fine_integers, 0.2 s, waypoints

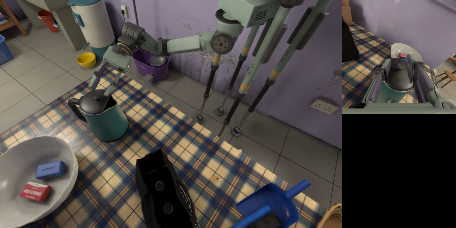R 825 88 251, 75 58 -32, 66 -65 38, 40. Camera 777 558 675, -24 -51 -82, -90 43 0
82516,8751,25147,-20957,-12457,-17397,3972

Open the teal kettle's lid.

84115,9335,23347,-20969,-12452,-17403,3973
